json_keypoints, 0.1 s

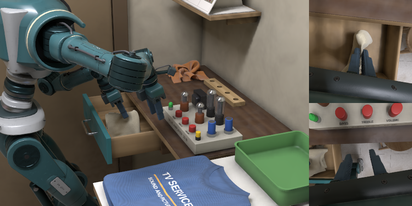R 346 -267 894, 27 4 -96, 6 -100 -3, 39. L 327 -30 794, 39 -10 -91, -26 -97 -1, 7. Base. Camera -286 -1537 1567, 40 82 -41, 90 -44 -1
{"right": {"points": [313.6, -272.7, 1009.7, 344.5, -238.0, 895.2, 347.8, -297.0, 893.5]}, "left": {"points": [279.6, -18.1, 903.5, 323.4, -42.6, 793.6, 330.2, -17.0, 793.8]}, "base": [0.0, 0.0, 0.000]}

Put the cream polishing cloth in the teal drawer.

{"left": {"points": [292.1, -2.5, 888.6, 330.4, -23.8, 776.0, 336.1, 3.0, 776.2]}, "base": [0.0, -0.1, 0.000]}
